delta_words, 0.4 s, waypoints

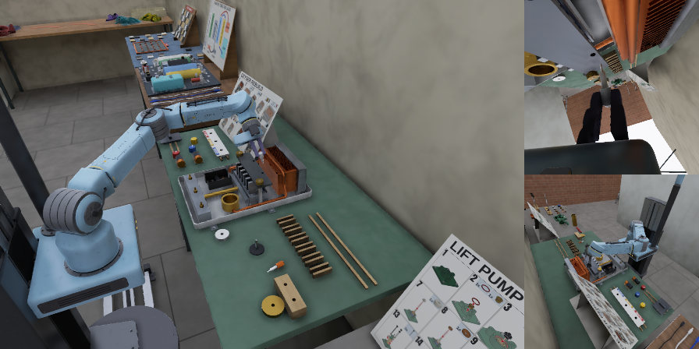R -19 608 1023, 35 67 -66, 94 -21 29, 13. Base. Camera 772, -2 57 82, 100 3 0

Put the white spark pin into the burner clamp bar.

R left 27 down 5 away 71 tipnear 13 ccw 4 tipleft 8 close 13
